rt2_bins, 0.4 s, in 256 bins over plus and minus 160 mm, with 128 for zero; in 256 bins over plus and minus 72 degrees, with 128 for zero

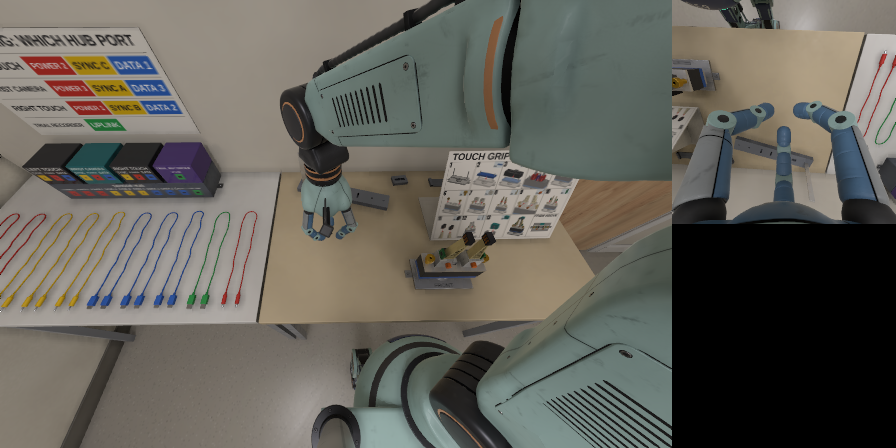R 287 222 281, -12 -5 -99, 45 89 -10, 26, tips 0 -22 147, 18 10 147, -18 10 146. Base. Head 0 58. Camera 37 210 705, 53 0 -85, 0 -100 0

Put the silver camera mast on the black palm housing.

0 128 128 128 128 128 128 208 128 128 128 128 128 128 128 128 128 126 176 128 128 128
